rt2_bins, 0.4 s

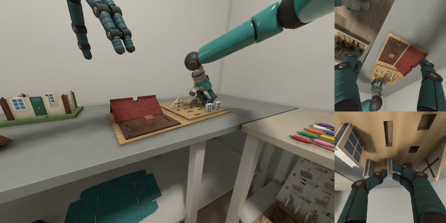R 409 -642 54, -10 -60 -80, 98 -21 3, 7, tips 0 -13 145, 12 11 146, -12 11 146. L 441 -160 238, 4 -25 -97, 99 17 0, 126, tips 0 75 145, 12 -74 147, -12 -74 147. Base. Head -46 18. Camera 160 -67 186, 66 -68 -31, -72 -70 0

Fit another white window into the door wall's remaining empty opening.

0 128 128 132 128 128 128 255 128 128 128 128 128 128 128 127 127 128 128 128 128 128 128 0 128 128 128 128 128 128 128 128 128 128 128 128 128 128
